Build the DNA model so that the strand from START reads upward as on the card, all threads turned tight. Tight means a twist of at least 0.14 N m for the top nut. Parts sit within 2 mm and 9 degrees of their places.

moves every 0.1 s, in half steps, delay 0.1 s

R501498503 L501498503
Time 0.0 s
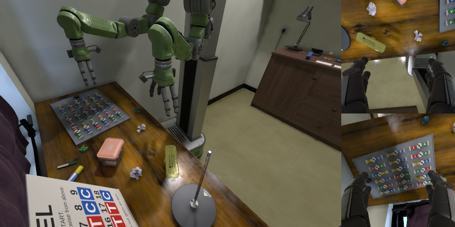C539 R395594434500600500549500413126t518426647i518574647m482574647r482426647e443546493 L493594380500600500451500587126t518574647i518426647m482426647r482574647e524559444

R501498514500504500500t500506500i500494500m500494500r500506500
R501500533499512502500t500512500i500489500m500489500r500511500
R501502557499520502500t500511500i500489500m500489500r500511500
R502504571499526502500t500509499i500490499m500490499r500510499
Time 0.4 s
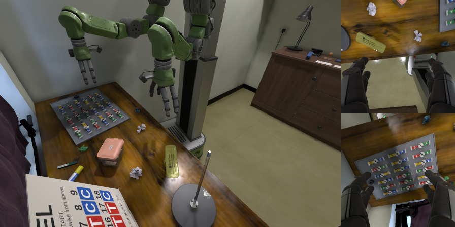C539 R395594438499600500544500410114t518435647i518565647m482565647r482435647e443547495 L493594379500600500451500587126t518574647i518426647m482426647r482574647e524559444

R501504584499530502500t500506500i500489500m500489500r500511500
R500506593500534500500t500505500i500489500m500489500r500511500
R500506600502538501500t500505500i500488500m500488500r500512500
R498506604502540501500t500507500i500489500m500489500r500511500
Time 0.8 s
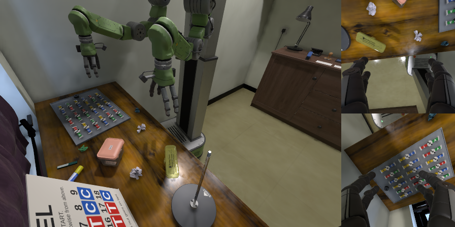C539 R395595456498600499522499403092t518444647i518552647m482552647r482448647e448554507 L493594380500600500451500587126t518574647i518426647m482426647r482574647e524558444

R500506605502540501500t500508500i500489500m500489500r500511500
R501508603502540501500t500508500i500488500m500488500r500512500e530510555
R501506596502536501500t500509500i500488500m500488500r500512500
R500506586503534502500t500509500i500488500m500488500r500512500
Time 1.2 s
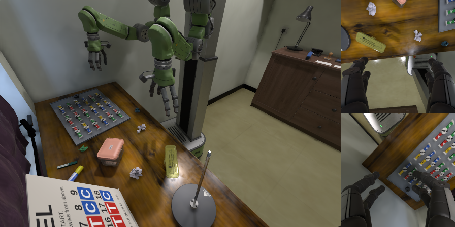C539 R395596477496600499494499400069t518453647i518538647m482538647r482462647e454559520 L493594380500600500451500587126t518574647i518426647m482426647r482574647e524558444

R501506573503528502500t500509500i500488500m500488500r500512500
R500504558502522501500t500511500i500495500m500495500r500505500
R500502539503514499500t500512500i500494500m500494500r500506500
Rt500512500
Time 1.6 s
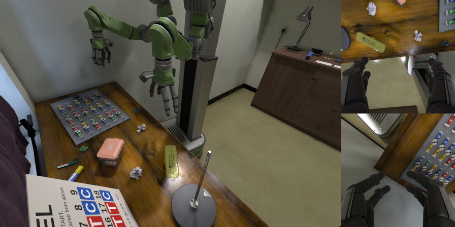C539 R394597491495600500475499403045t518466647i518527647m482527647r482473647e459561528 L493594380500600500451500587126t518574647i518426647m482426647r482574647e524558444

Rt500503499i500493498m500493498r500507498
R502500501500500500500t500511497i500481494m500481494r500519494
R502500501t500502499i500497499m500497499r500503499
Rt500511498i500489497m500489497r500511497
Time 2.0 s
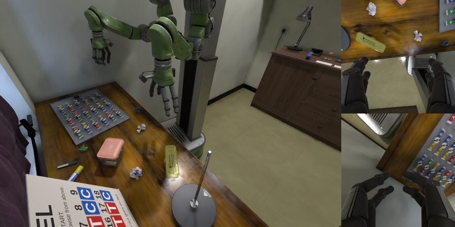C539 R394597492495600502474500403027t518475646i518518645m482518645r482482645e460561529 L493594380500600500451500587126t518574647i518426647m482426647r482574647e524558444

Rt500498501i500507502m500507502r500493502 B501502503
Rt500498502i500509503m500509503r500491503 B503506511
Ri500510503m500510503r500490503 B506512523
B509518535
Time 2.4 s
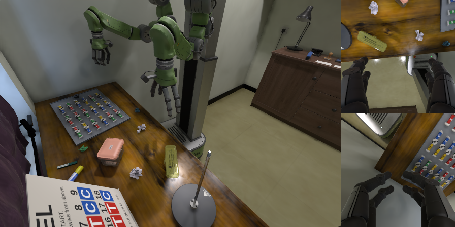C539 R394597490495600501475500403023t518478646i518518645m482518645r482482645e459561527 L494593379500600500450500587126t518574647i518426647m482426647r482574647e525558443

B512524546
B514529555
B515534564
B516537570
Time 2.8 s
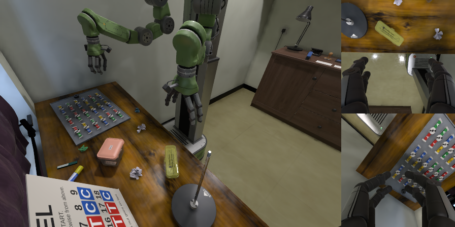C539 R400598457495600501490500401029t518477647i518522647m482522647r482478647e458561508 L515594363500600500437500578126t518574647i518426647m482426647r482574647e534559433

B517540575
B518542578
B519542580
B519542580
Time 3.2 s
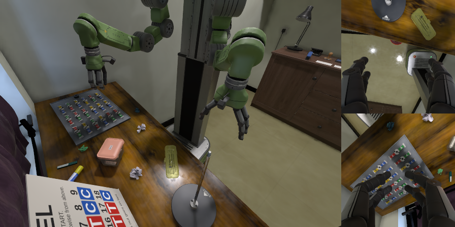C539 R417597413495600499512500401029t518477647i518522647m482522647r482478647e463561476 L551593347500600500422500562126t518574647i518426647m482426647r482574647e553558420

B518541577
B517539573
B516535568
B514531560
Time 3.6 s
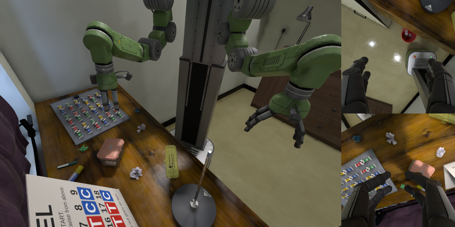C539 R444597373495600499534500406029t518477647i518522647m482522647r482478647e474561444 L589594338500600500410500543126t518574647i518426647m482426647r482574647e575558410

B512527551
B510522541
B508516531
B505509519
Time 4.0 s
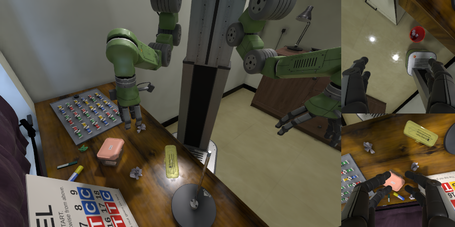C539 R466597351495600498547500412029t518477647i518522647m482522647r482478647e487561425 L614594337500600500405500530126t518574647i518426647m482426647r482574647e591558407

hold
hold
hold
hold
